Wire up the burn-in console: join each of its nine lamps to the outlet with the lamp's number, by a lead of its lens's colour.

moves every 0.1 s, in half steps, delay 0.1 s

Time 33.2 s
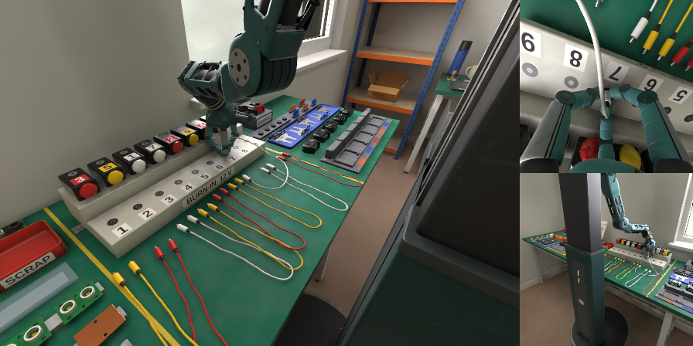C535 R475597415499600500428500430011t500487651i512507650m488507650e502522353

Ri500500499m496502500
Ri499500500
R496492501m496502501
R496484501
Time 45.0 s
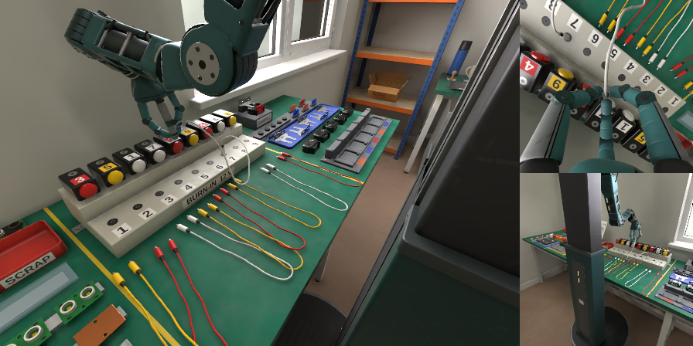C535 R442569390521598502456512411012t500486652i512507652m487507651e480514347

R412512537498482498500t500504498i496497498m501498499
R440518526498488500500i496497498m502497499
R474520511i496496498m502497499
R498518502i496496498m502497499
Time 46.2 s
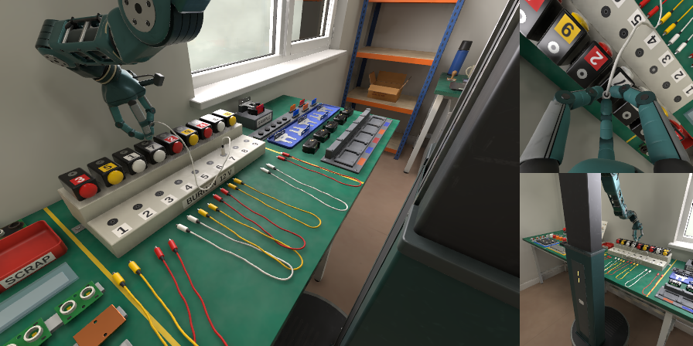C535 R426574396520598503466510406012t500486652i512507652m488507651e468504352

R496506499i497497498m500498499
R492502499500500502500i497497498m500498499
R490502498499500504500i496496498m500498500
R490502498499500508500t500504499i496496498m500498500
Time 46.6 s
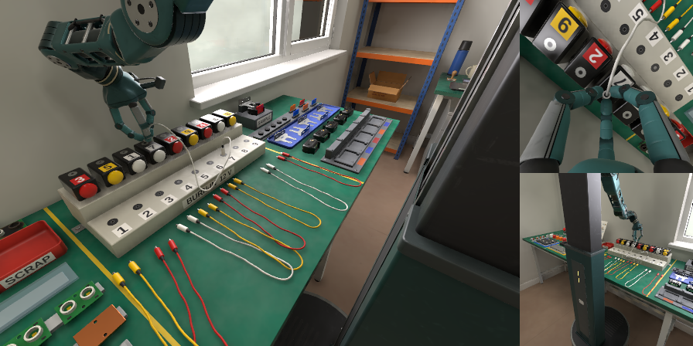C535 R425575396517598502466508406011t500486652i512507652m488507651e468504352

R492500501498500512500t500504498i496496498m500498500
R496500501497500514500i497496498m502499499
R498500500499500518500t500502499i498496498m501499499
R498500500498500520500i498497499
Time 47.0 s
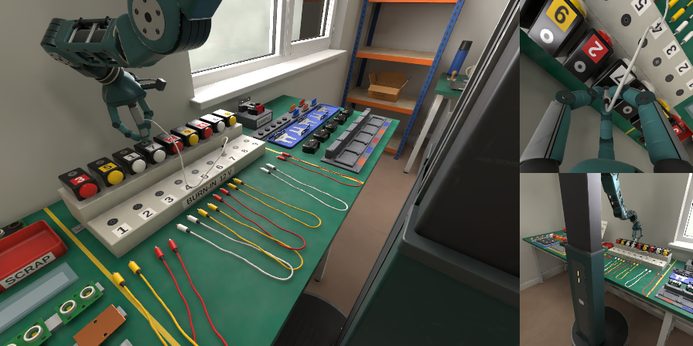C535 R424575395511599501465505406009t500487651i511507652m488507651e471506352

R500500500497500516500t500501500i498497499
Ri498497499
Ri498497499
Ri499497499
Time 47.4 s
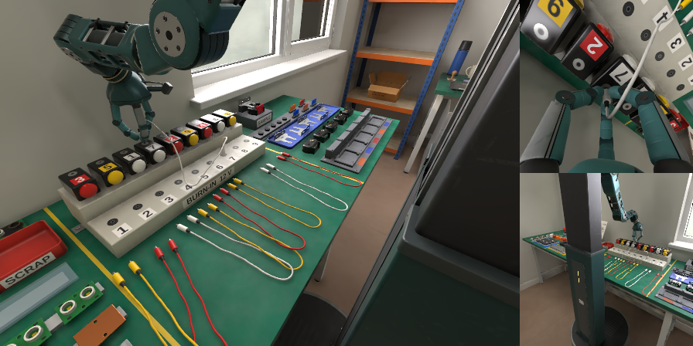C535 R423575395500600500465500406010t500487652i511507652m488507651e476511351

Ri499497499
Ri499497499
Ri499497499
R498502500i499497499
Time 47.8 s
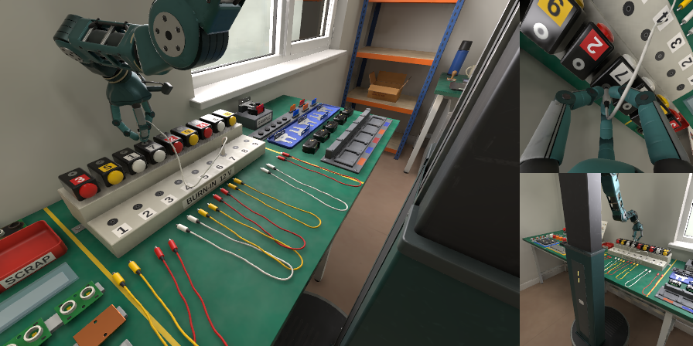C535 R423575395500600500465500406010t500487652i511507652m488507651e476511351

Ri499497499
Ri499497499
Ri499497499
Ri499497499
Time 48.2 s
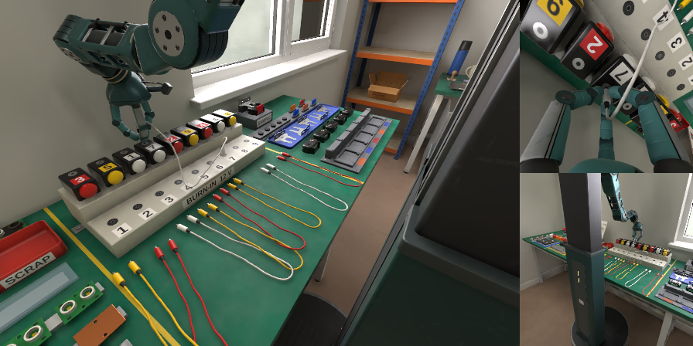C535 R423575395500600500465500406010t500487652i511507652m488507651e476511351

R500500500i499497499
R500496500i499497499
R500492500i499497499
R498492500i499497499
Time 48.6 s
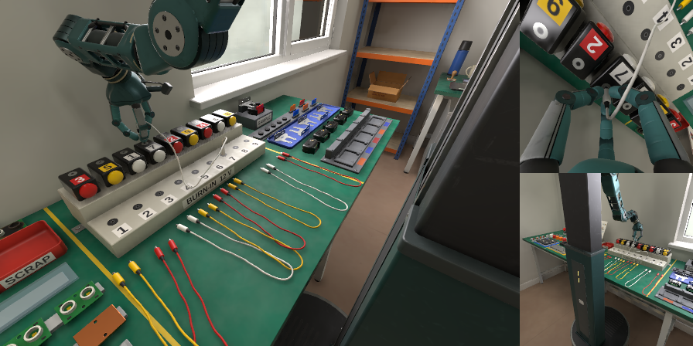C535 R423574395500600500465500406010t500487652i511507652m488507651e476511351

Ri499497499
R500504500i499497499
R500508502i499497499
R502508502i499497499
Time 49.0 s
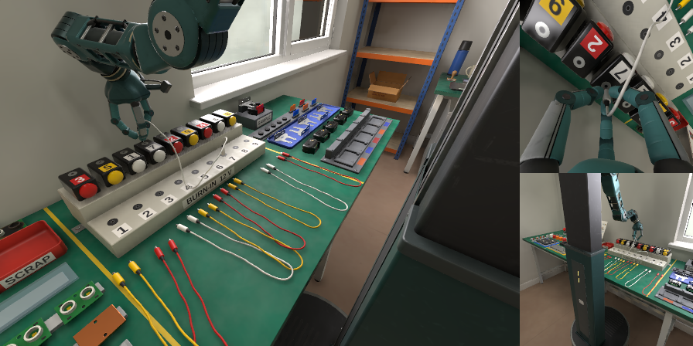C535 R423574395500600500465500406010t500487652i511507652m488507651e476510351

R502506502i499497499
R506504501i499497499
R508504501i499497499
Ri499497499
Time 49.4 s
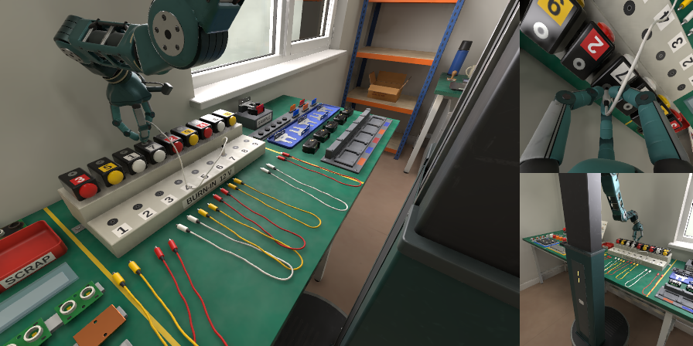C535 R424575396500600500465500406010t500487652i511507652m488507651e477511351

Ri499497499
R498500500i499497499
Ri499498499
R498498498i499498499
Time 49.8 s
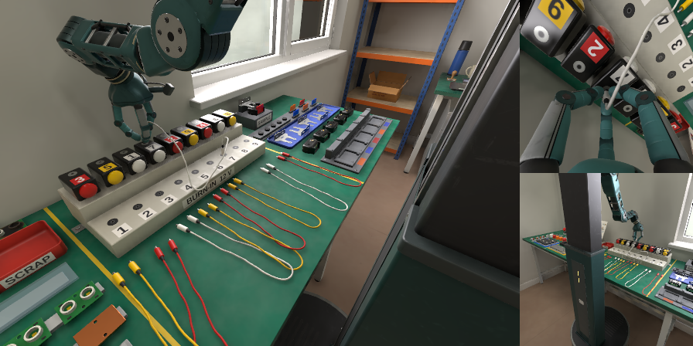C535 R424575396500600500465500406010t500487652i511507652m488507651e477511351

R500494500i499498499
R502492500i498497499
R508494501i498497499
R510498502i498498499m501499499
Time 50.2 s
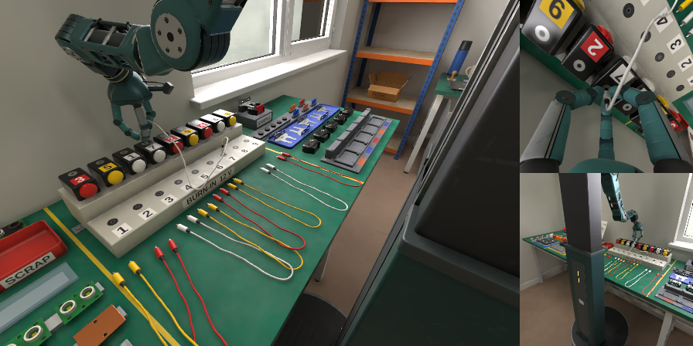C535 R424575396500600500465500406010t500487652i512507652m488507651e477511351

R508504501t500502499i499498499m501499499
R502508500i499498499m502498499
R498510500i499498499m502498499
R496506499i498498499m502498499
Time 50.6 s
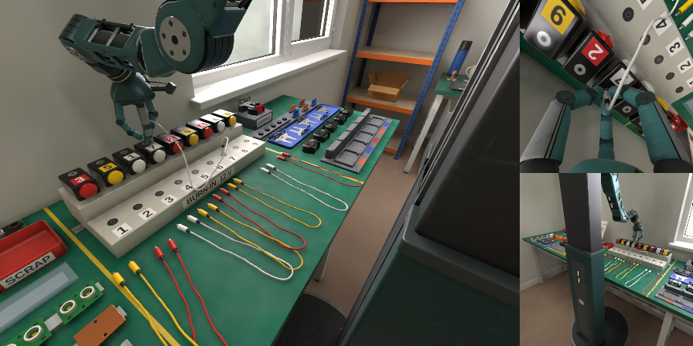C535 R425575396500600500465500406010t500487652i512507652m488507650e478512351

R494502499i498498499m501499499
R492500499i498498499
R492502499i498497499m501499500
R492502499i498498499m501499500
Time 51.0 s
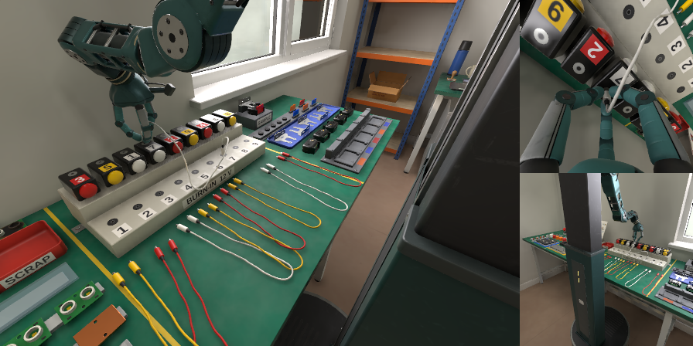C535 R424576396500600500465500406010t500487651i512507652m488507650e477511351

Ri498498499
Ri498498499m502498499
Ri498498499
Ri498498499
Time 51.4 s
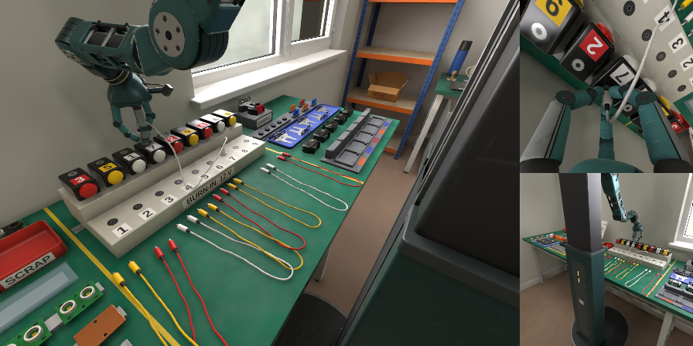C535 R423576395500600500465500406010t500487651i512507652m488507651e476511351

Ri498498499
Ri498498499
Ri498497499
Rt500505498i494495497m506496497
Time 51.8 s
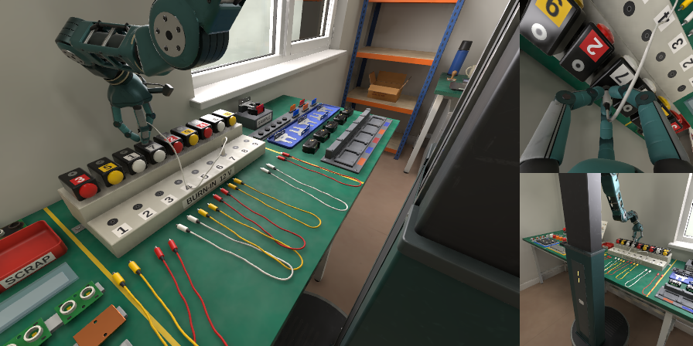C535 R423576395500600500465500406010t500487651i512507652m488507651e476511351

Rt500505497i493494496m507495496
R502502500t500506497i492494496m507495496
Ri492494496
R502504500t500505498i493494496
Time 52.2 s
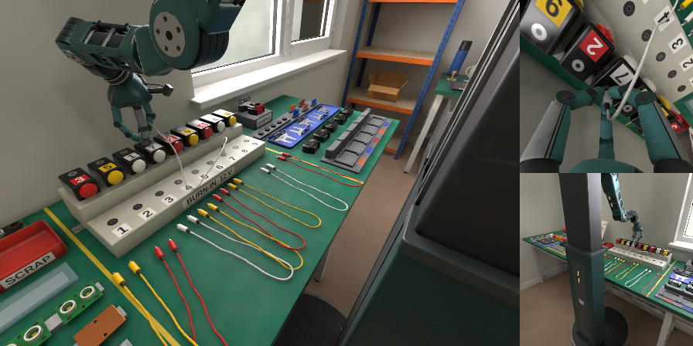C535 R424576395500600500465500406008t500488651i511506652m489506650e477511351

R500506500i493494496
R500508502i492494496
R500508502t500506497i491493494m508495495
Rt500507497i489492494m510494495
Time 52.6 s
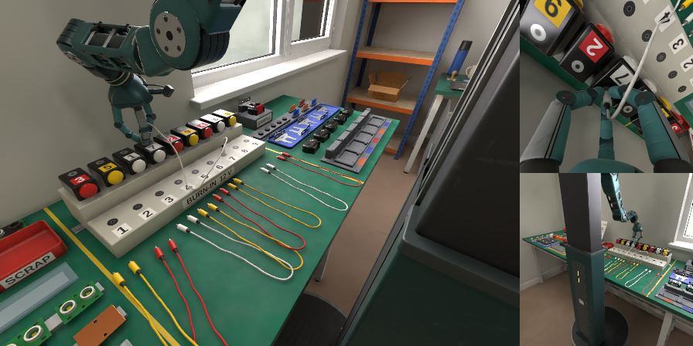C535 R424577396500600500465500406008t500488651i511506652m490506650e476511351

Rt500508496i489492493m510494494
Ri489492493
Ri489492493
Rt500509496i488491493m511494494
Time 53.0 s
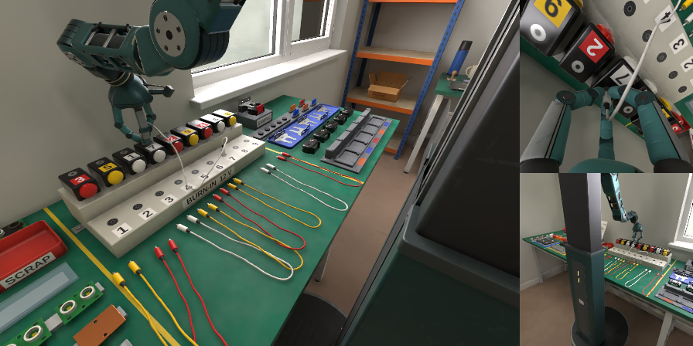C535 R424577396500600500465500406007t500488651i511506652m490506650e476511351

Rt500517490i478486484m521488485
R500508500t500526482i467480471m531482473
R500510500t500526482i467480470
R500512500i467480470
